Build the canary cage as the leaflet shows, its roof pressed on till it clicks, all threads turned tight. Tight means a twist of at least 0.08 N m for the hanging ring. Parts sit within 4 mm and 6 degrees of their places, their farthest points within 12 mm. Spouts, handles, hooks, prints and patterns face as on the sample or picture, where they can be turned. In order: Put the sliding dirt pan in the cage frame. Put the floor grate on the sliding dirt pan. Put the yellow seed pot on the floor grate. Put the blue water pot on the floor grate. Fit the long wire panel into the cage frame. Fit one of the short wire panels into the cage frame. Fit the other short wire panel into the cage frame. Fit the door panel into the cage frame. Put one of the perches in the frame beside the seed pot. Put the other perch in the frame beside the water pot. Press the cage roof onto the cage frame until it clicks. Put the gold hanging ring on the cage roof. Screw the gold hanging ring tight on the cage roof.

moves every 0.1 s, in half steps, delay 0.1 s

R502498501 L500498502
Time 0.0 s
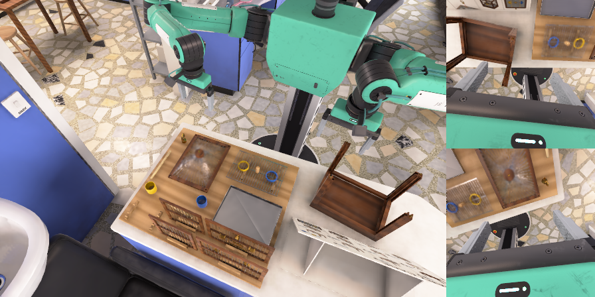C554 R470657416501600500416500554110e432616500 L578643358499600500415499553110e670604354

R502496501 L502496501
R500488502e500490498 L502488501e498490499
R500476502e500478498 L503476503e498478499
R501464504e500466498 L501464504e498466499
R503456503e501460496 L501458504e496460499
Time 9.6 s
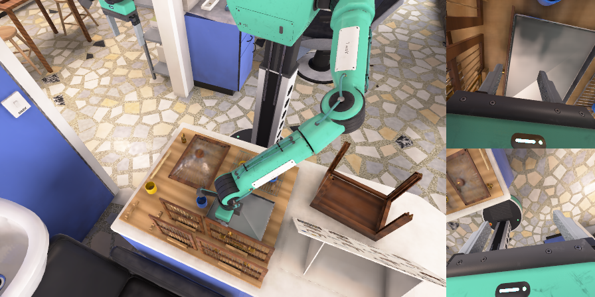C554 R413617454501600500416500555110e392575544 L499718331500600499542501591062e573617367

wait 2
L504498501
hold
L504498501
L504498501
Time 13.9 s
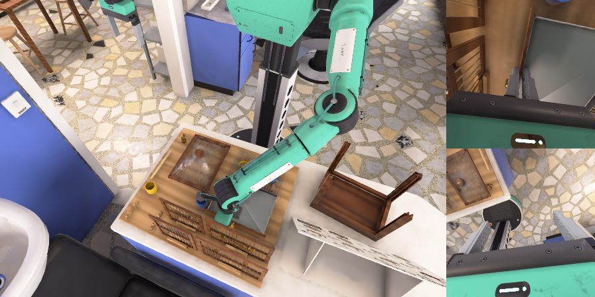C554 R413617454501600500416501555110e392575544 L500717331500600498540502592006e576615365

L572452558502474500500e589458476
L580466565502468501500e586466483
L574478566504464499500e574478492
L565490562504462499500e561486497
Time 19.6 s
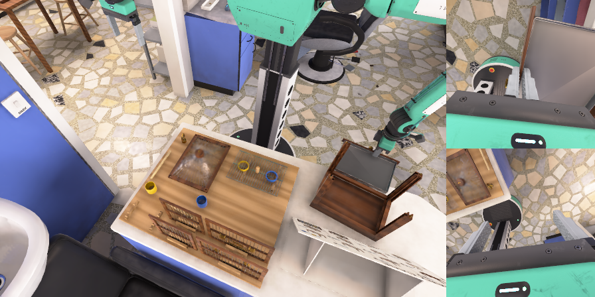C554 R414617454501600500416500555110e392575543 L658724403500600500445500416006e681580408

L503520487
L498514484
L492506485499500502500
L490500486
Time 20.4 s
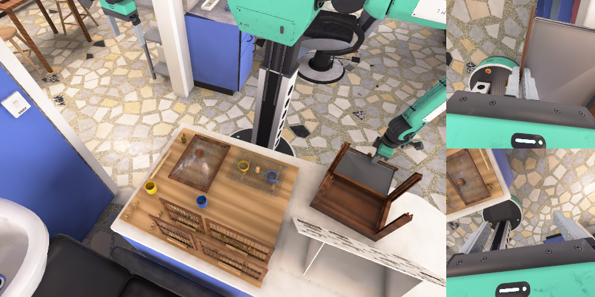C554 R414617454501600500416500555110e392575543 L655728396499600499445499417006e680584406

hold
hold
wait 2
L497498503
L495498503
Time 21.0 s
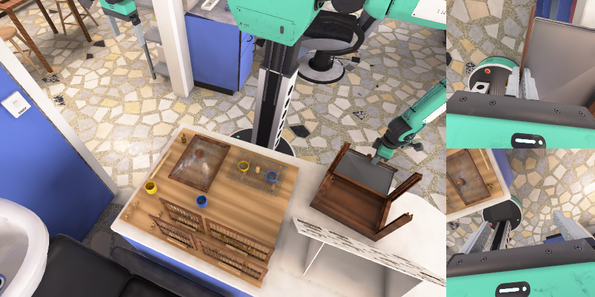C554 R414617454501600500416500555110e392575543 L655728396499600499445499417006e680584406

hold
hold
hold
L487498483
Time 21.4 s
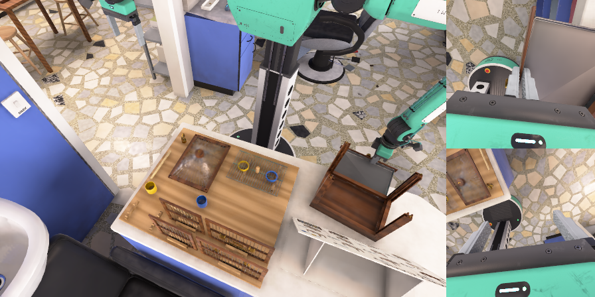C554 R414617454501600500416500555110e392575543 L654728396499600499445499417006e680584406

L474498463
L464498447
L460498440
L457498436
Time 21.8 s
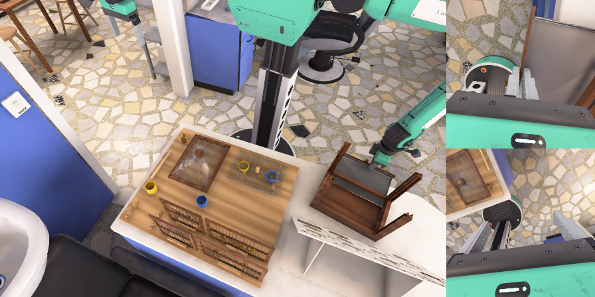C554 R414617454501600500416500555110e392575543 L648728385499600499445499417006e679588404

L458498438
L464498447498502500500
L471498458
L477498467
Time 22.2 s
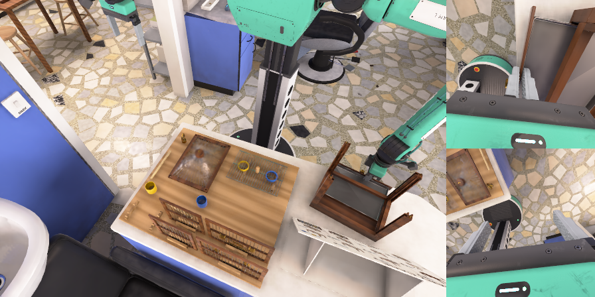C554 R414617454501600500416500555110e392575543 L639728372499600499444499417006e677593402

L481500474500500500510
L488500484500500500509
hold
hold
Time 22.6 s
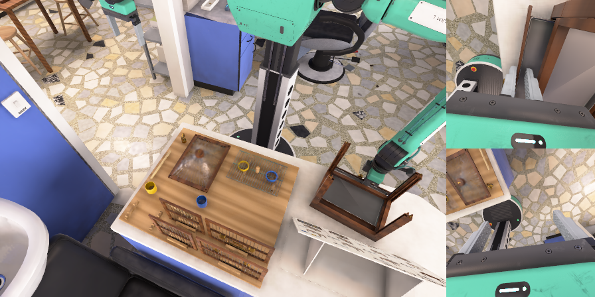C554 R414617454501600500416500555110e392575543 L637729369499600500444499417015e676595401

hold
hold
L500480502
L501462504
L505462511
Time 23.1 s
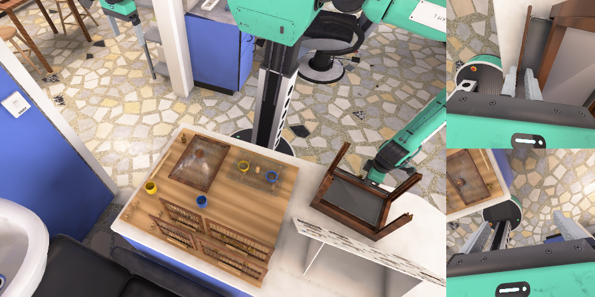C554 R414617454501600500416500555110e392575543 L637724370499600499444499417015e677592402

L508472525
L512486540
L511500551
L509514551
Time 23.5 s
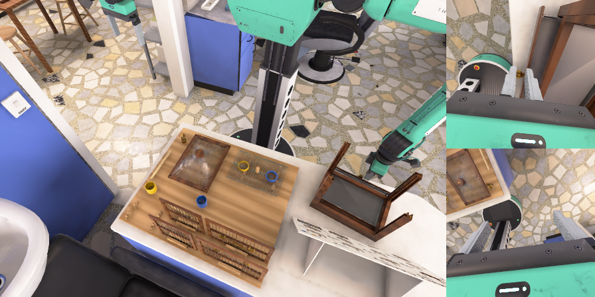C554 R414617454501600500416500555110e392575543 L639722377499600499444499417015e679587404

L505524546
L501528531
L494522510
L487512491
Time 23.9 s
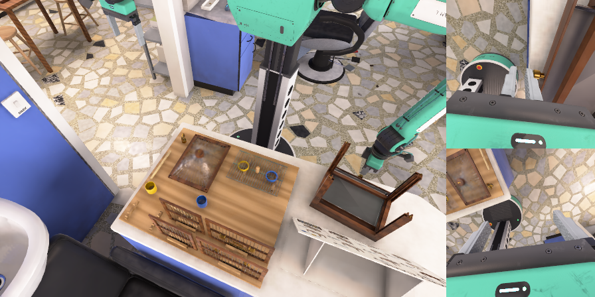C554 R414617454501600500416500555110e392575543 L639728383499600499444499417015e678590403

L483506480
L481500474
L484498475
L485498481
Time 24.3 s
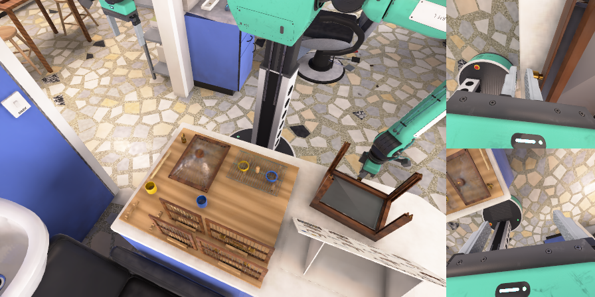C554 R414617454501600500416500555110e392575543 L636728378499600499444499417015e677593402

L488498486
hold
L500498498
hold
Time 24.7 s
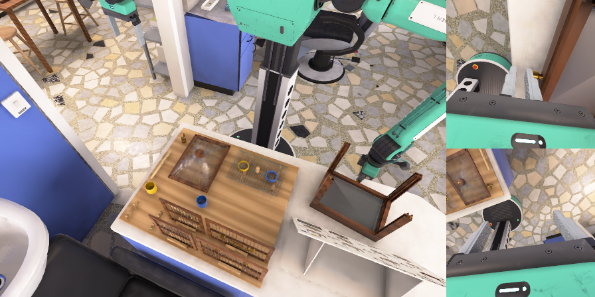C554 R414617454501600500416500555110e392575543 L634728376499600500444499417015e677594402

hold
L506486517
L516472537498500500527
L521458559500504500500
L519454569500508500500
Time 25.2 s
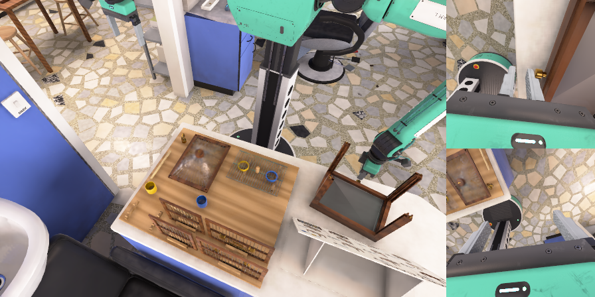C554 R414617454501600500416500555110e392575543 L636724381499600499444499417040e679587404

L507464562500518500500
L489478548500528500500
L472490536500538500500
L464494536500548500500
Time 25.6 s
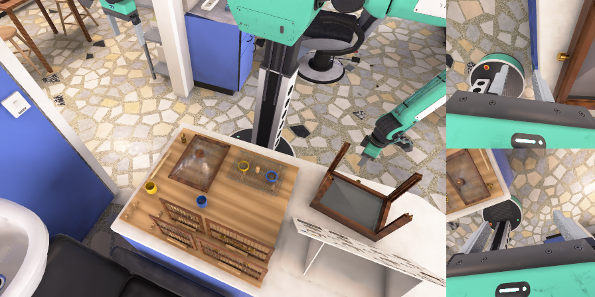C554 R414617454501600500416500555110e392575543 L635718393499600499428499430042e680582406

L456496538500556502500
L453496543500562500500
L451494543500562500500
L449494544500562500500
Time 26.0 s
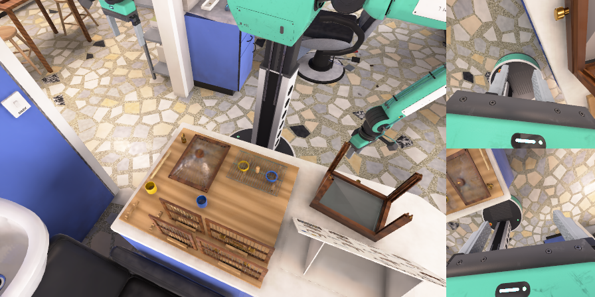C554 R414617454501600500416500555110e392575543 L626717400499600500407499463042e679586404

L451494543500562500500
L451496543500562500500
L452494541500562500500
L453494543500562502500
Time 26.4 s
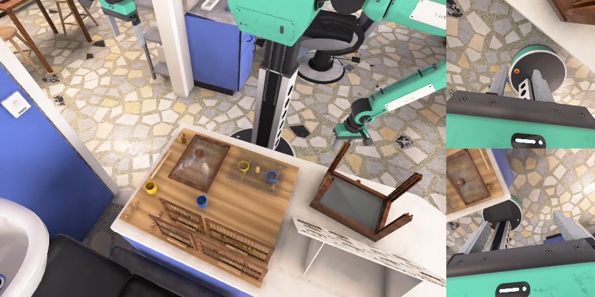C554 R414617454501600500416500555110e392575543 L616716409499600500400499509042e678593403

L453494543500562502500
L452496541500562500500
L449496535500562500500
L449494527500562500500
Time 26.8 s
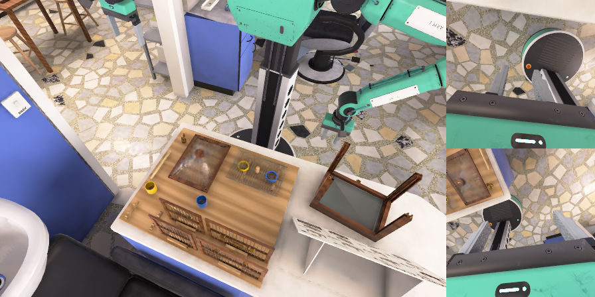C554 R414617454501600500416500555110e392575543 L605715418499600501415499553042e675603401

L449494511500562500500e475544482
L447496495500562500500e469540475
L446496481500562500500
L446496474500562500500
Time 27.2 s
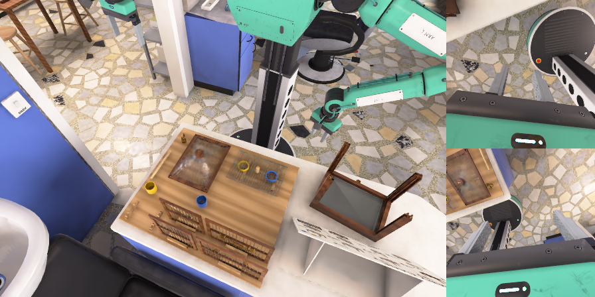C554 R414617454501600500416500555110e392575543 L594715418500600501448499585042e669612396

L446494472500562500500
L446494472500562500500
L446494472500562500500
L445496470500564500500
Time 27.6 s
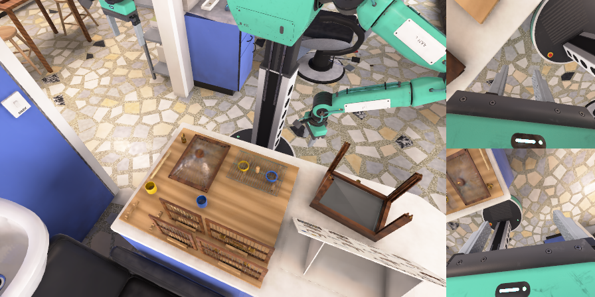C554 R414617454501600500416500555110e392575543 L582714412501600501492499600042e661618391

L445496470500564502500
L446496472500562502500
L446494472498562500500
L447494470498562500500
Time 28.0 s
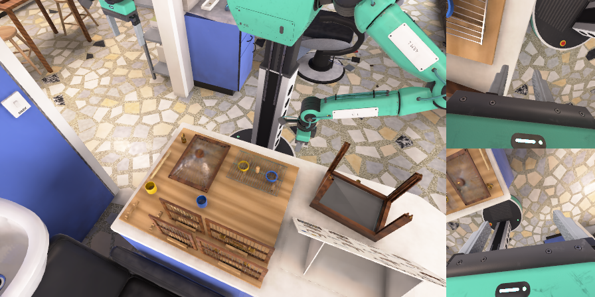C554 R414617454501600500416500555110e392575544 L569713405501600501538498592042e651623385

L446494472500562500500e446508466
L446496472500562500500e444506467
L445496470499564502500e445502468
L446494472499564502500
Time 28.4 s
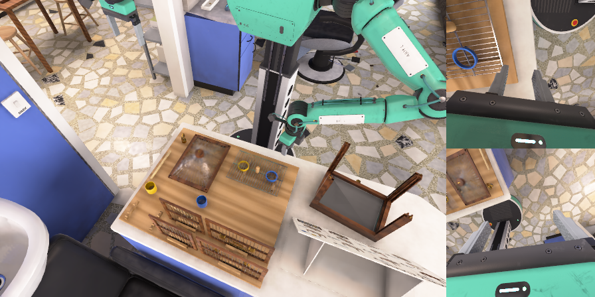C554 R413617454501600500416500555110e392576544 L557712399502600500576499565042e640624378

L446494472500562500500
L446496472500562500500
L445494470500562502500
L445494470500562502500
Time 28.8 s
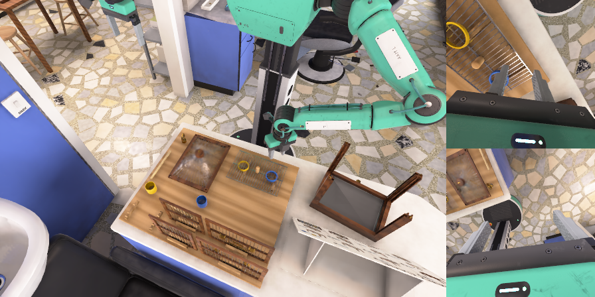C554 R413617454501600500416500555110e392576544 L545711392501600500597499523042e628624372

L448494472498560500500
L450494473498558500500
L457496478500552500500
L465496482500542502500
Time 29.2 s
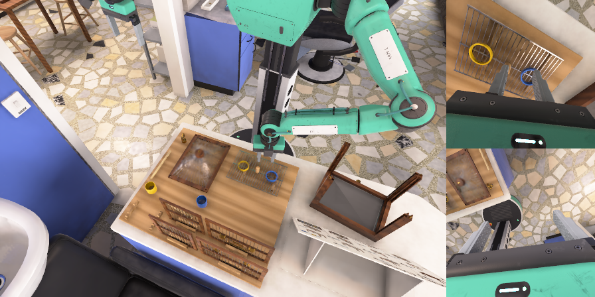C554 R413617454501600500416500555110e392576544 L533710386501600499598499480042e617622368

L474496488500530502500
L485496491500520500500
L495498495500510500500
hold
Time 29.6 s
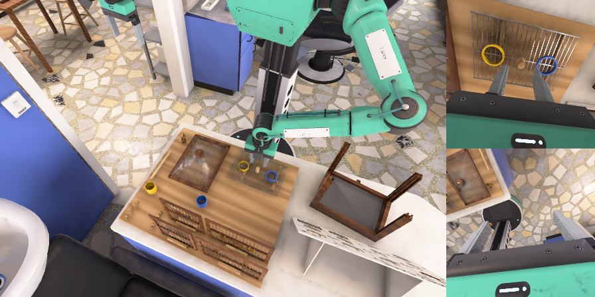C554 R413617454501600500416500555110e392576544 L528710383501600499592499460042e613621367

hold
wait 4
L504500501
hold
hold
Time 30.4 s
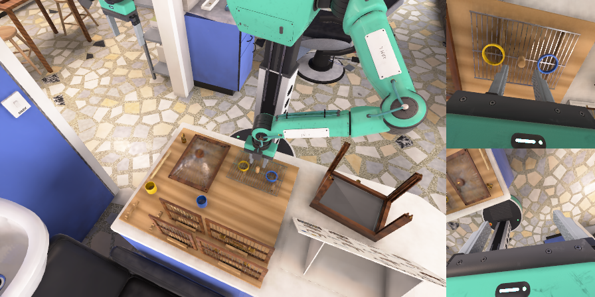C554 R413617454501600500416500555110e392576544 L529710383501600499592499460042e613622367

hold
L502516501499500502500
L504534501497500505500
L505544503
L504544501e489516505
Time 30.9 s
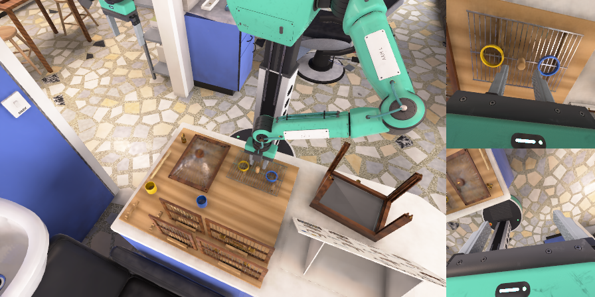C554 R413617454501600500416500555110e392576544 L529716383499600498592500460042e614624368

L502536501
L502524501
L502512501
L502502501
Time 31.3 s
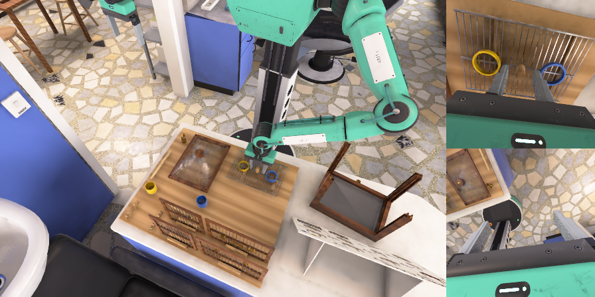C554 R413617454501600500416500555110e392576544 L529722383499600498591500460042e612627369

hold
L500498502500500500460
L502498500500500500460
L502498500500500500460
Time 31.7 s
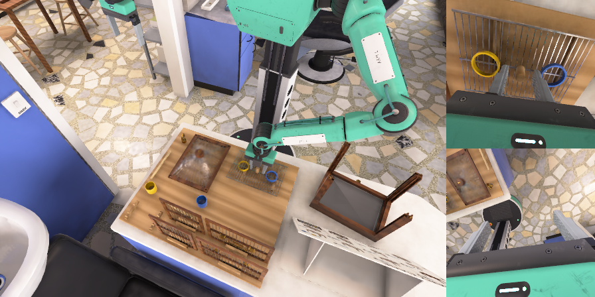C554 R413617454501600500416500555110e392576544 L529722383499600498591500460029e612627369

hold
hold
hold
L500482502
L500462502
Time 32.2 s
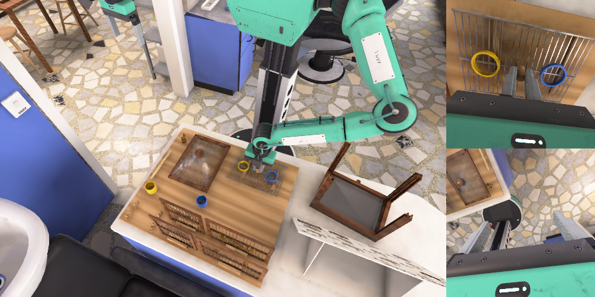C554 R413617454501600500416500555110e392576544 L529722383499600498591500460015e612626369

L502438501
L502424501
L502418500
L502422501
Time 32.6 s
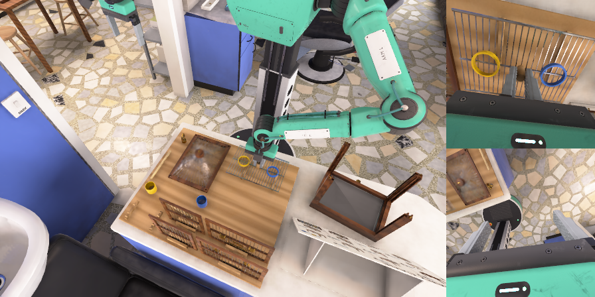C554 R413617454501600500416500555110e392576544 L529708383499600498592500460015e615619367

L502436501
L502456501
L502478501
hold
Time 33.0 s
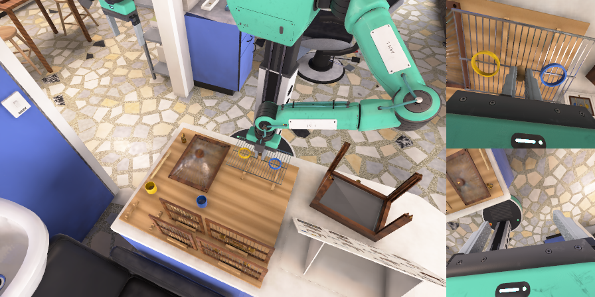C554 R413617454501600500416500555110e392576544 L529696383499600498591500460015e617615366

hold
hold
B503496498
B510487490
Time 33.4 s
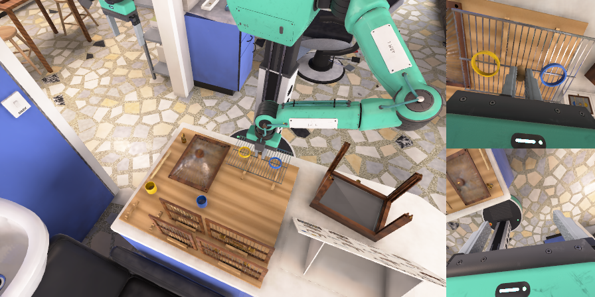C554 R413617455501600500416500555110e391576544 L529696383499600498591501460015e616615366

B520476480
B528466471
B532461468
B531461468
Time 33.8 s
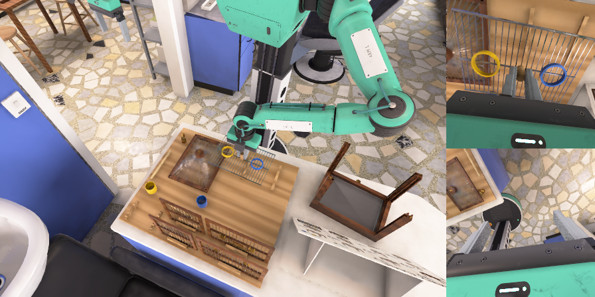C554 R392617463501600500421500561110e378576554 L502697383499600499588500453015e588615359

B526468473
B518479482
L520496501499500503500 B507492493
hold
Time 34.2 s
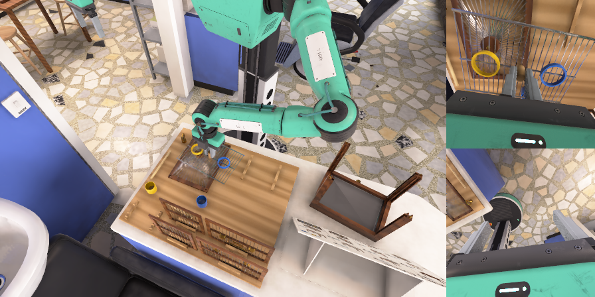C554 R377618472501600500424501565110e368575563 L482696386499600498585500448015e568615356

hold
hold
L488498503
hold
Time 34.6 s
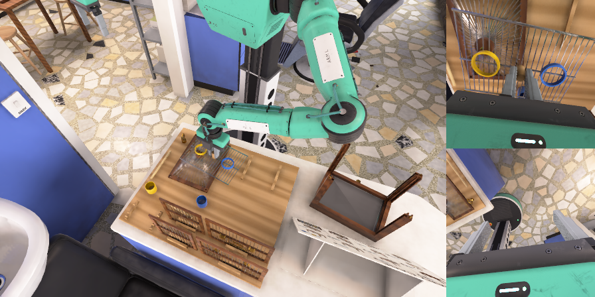C554 R379617471500600500424500565110e368576562 L484696385498600498585501448015e568615356

hold
hold
hold
hold
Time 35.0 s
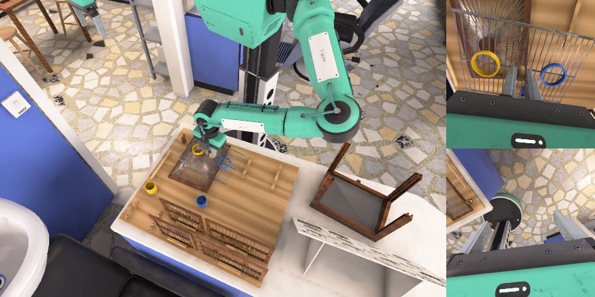C554 R378617471501600500424501565110e368576563 L483696385499600498585500448015e568615356

L514494497500492500500
L526488494500484500500
L541482490500474500500
L553478488500466500500
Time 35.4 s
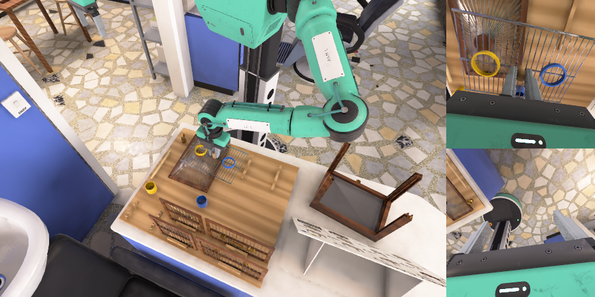C554 R378617471501600500424501565110e368576562 L489694383499600498592500461015e574614357

L559476485500462500500
L561474485500462500500
L561474485500462500500
L559476485502462499500
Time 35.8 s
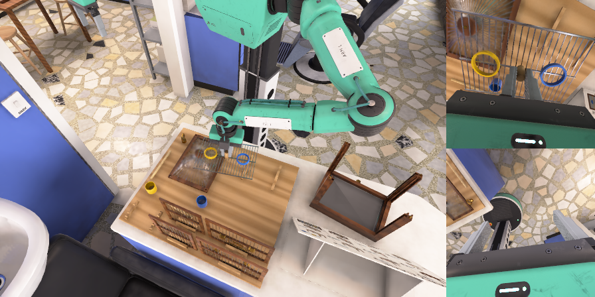C554 R378617471501600500424500565110e368576563 L502688380499600498599501489015e588610359

L559476485502462499500
L561476485500462500500
L561474486500462500500
L559474485500462500500
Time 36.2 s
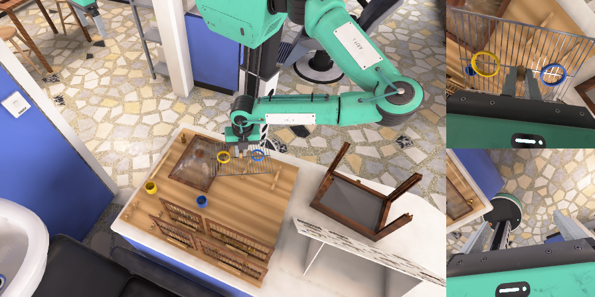C554 R378617471501600500424500565110e368576562 L513684377499600498599501514015e602604363

L559476485500462500500
L559476485499462498500
L559474485499462498500
L559476485500462500500
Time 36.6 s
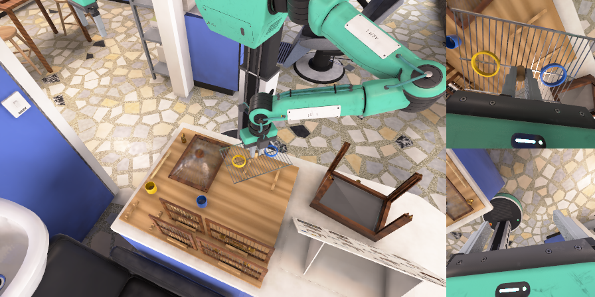C554 R378617471501600500424500565110e368576562 L526679373500600498591501542015e615598370

L559476485500460500500
L559474487500462500500
L559474487502462499500
L559476485502462499500
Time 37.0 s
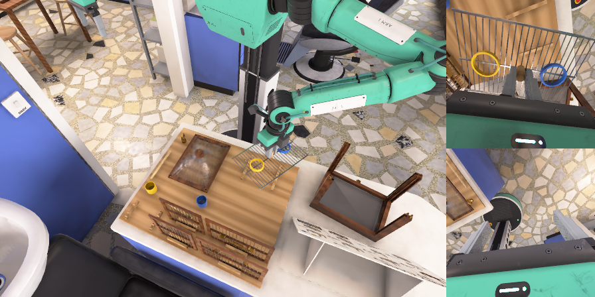C554 R378617471501600500424500565110e368576562 L538674370501600499575501566015e627591378

L559476485500462500500
L559476485500462500500
L559474485500462500500
L559474485499462498500
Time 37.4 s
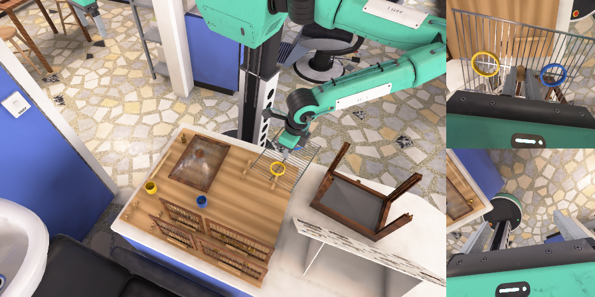C554 R378617471501600500424500565110e368576562 L553668366501600499550500587015e636584388

L559478485499462498500
L559482485500462500500e534482547
L559488485500462500500
L559492485500462500500
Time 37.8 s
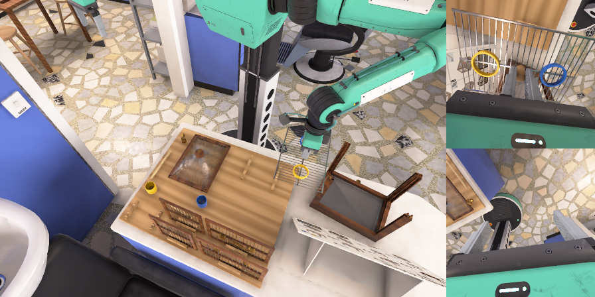C554 R378617471501600500424500565110e368575562 L564665363501600499526500596015e643579399

L558496488500462500500
L557496486500460500500
L557498486500462500500
L559498485499462498500
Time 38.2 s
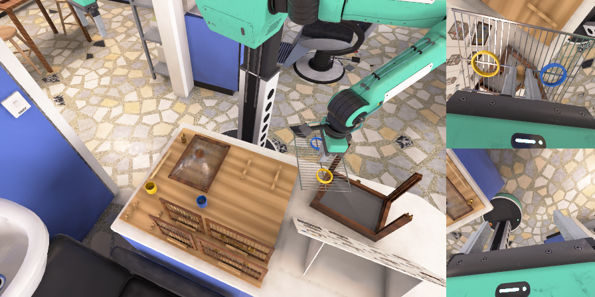C554 R378617471501600500424500565110e368575562 L576665359501600500498500600015e648575407

L559498487499462498500e515490533
L559496487498462501500e514494535
L559498485498462501500
L559498485500462500500
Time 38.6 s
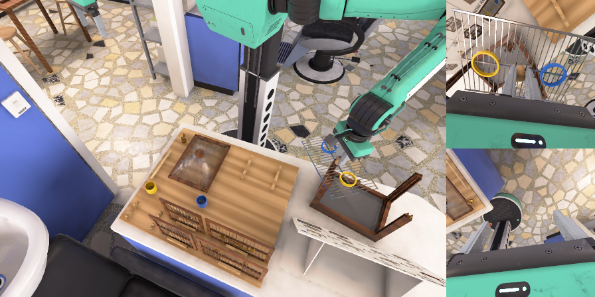C554 R378617471501600500424500565110e368576562 L589665356501600500469501595015e651573415

L557498486500460500500
L557498486500460500500
L559496487500462500500
L559496487499462498500e509500522
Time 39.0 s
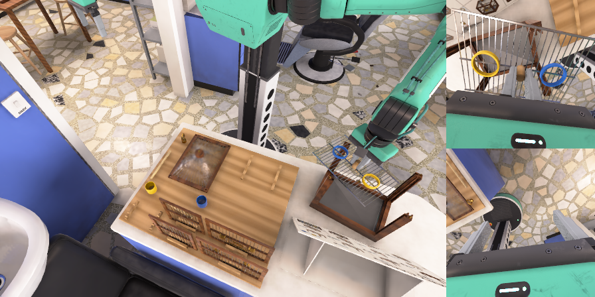C554 R378617471501600500424500565110e368576562 L603665352500600500440500580015e652571420

L557498486499462498500
L557498486498462501500
L553498488500466500500
L543498489500472500500
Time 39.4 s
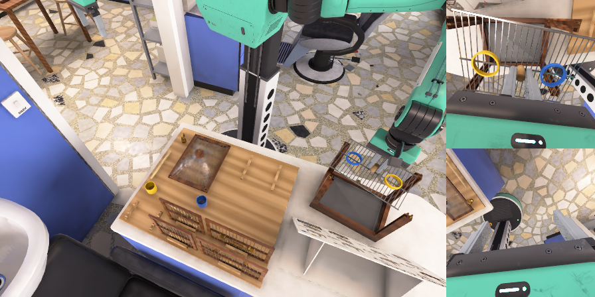C554 R378617471501600500424500565110e368575562 L613665349500600500423500563015e653570423

L529510493500480500500
L516520498500488500500
L507514502
hold
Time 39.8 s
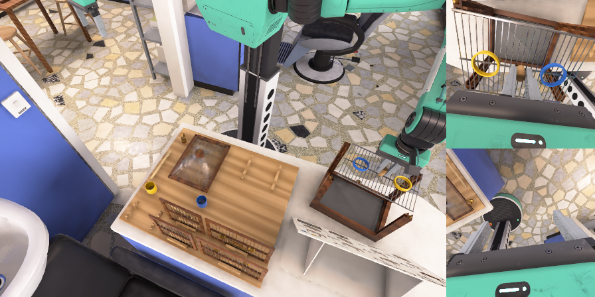C554 R378617471501600500424500565110e368575562 L618668348500600501416500555015e653571422

hold
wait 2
L499498503
L497498503
hold
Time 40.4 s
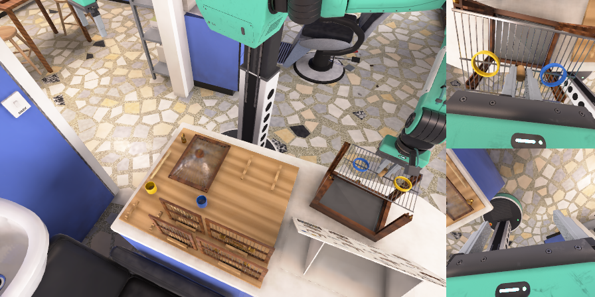C554 R378617471501600500424500565110e368575562 L618668348500600500417500555015e653571422

L497496503
hold
hold
hold
L498502505
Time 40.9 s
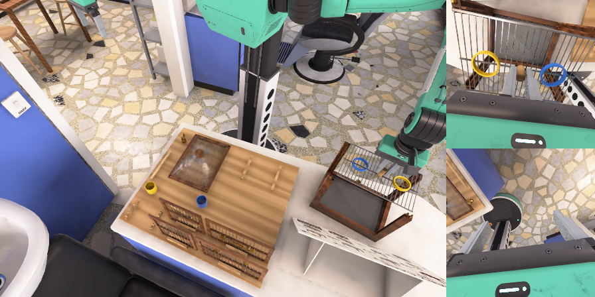C554 R378617471501600500424500565110e368575562 L617668348500600500417500555015e653570422

L494504507
L494506507
L498506505
L500508504
